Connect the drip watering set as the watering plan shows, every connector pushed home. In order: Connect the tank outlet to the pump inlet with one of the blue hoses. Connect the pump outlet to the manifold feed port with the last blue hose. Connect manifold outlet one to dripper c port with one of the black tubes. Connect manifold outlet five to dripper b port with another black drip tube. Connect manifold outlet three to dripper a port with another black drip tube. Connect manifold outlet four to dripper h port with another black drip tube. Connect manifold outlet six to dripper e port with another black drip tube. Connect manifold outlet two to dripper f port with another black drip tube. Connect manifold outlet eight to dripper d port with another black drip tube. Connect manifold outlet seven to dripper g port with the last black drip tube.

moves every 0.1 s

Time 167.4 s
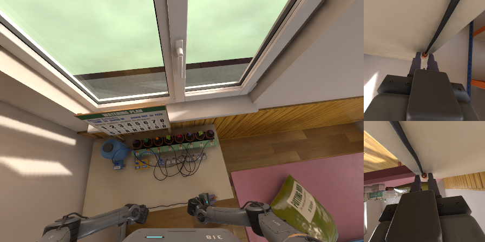C566 R557750213572568510486500599021e580649211 L403750192428568489514500401020e394639202 E500566

hold
R500500501500500500479 L499500501500500500480
hold
R500500500 L500500500
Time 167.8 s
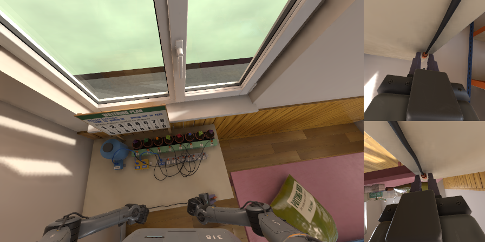C566 R557750213572568510486500599020e580649211 L403750192427568489514500401020e394639202 E500566

hold
hold
hold
hold
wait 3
